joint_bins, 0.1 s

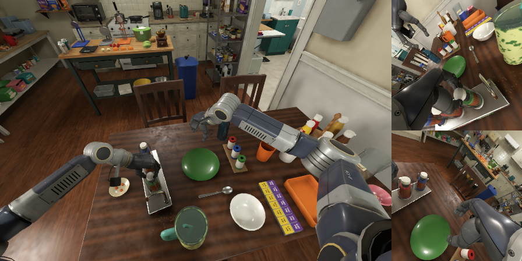R joints 30 72 -78 86 58 -65 23, 573 -52 290, 0 0 -100, 85 53 0, 55, tips 15 12 124, 24 82 126, 6 82 125, -10 40 66, -21 39 60. L joints 65 60 -95 95 85 -60 -43, 448 169 182, -1 0 -100, -36 93 0, 23, tips 10 -27 124, 28 -63 125, 9 -66 126, -10 -40 60, -21 -40 54. Torso joints 664. Base. Camera 116 -5 778, 70 -5 -71, -7 -100 0

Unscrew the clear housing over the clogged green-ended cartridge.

128 128 128 128 128 128 128 147 128 128 128 128 128 128 128 128 128 128 128 128 128 128 128 134 122 123 141 91 131 180 23 128 130 130 128 128 128 128 127 129 128 128 128 128 128 127 128 128 128 128
